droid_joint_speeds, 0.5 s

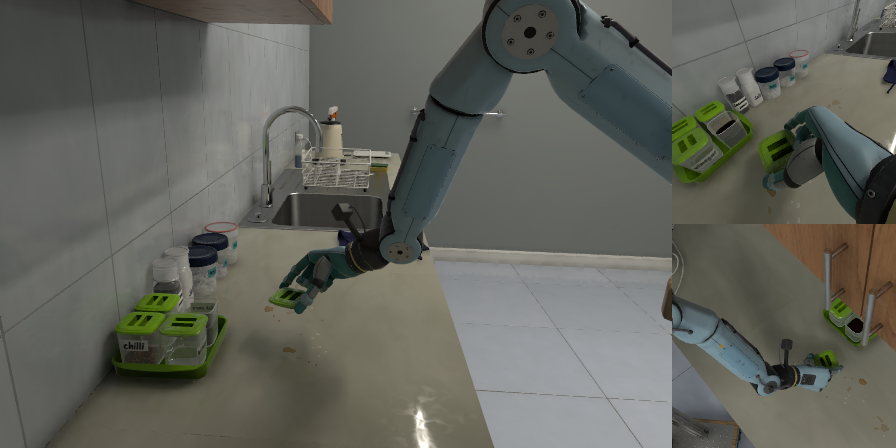R joints -51 51 -26 116 -6 -38 86, 788 297 84, 23 67 -71, 95 -32 0, 55, tips 16 -1 124, 15 93 125, 6 44 69, -10 41 61, -21 40 55. Torso joints 697. Camera 118 787 489, 71 -63 -30, -66 -75 2

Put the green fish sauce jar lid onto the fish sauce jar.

[0.40, 0.17, 0.45, -0.75, -0.95, 0.32, 0.31, 0.58, 0.000, 0.000, 0.000, 0.000, 0.000, 0.000, 0.000, 0.000, 0.000, 0.000, 0.000, 0.000, 0.000, 0.000, 0.000, -0.001]
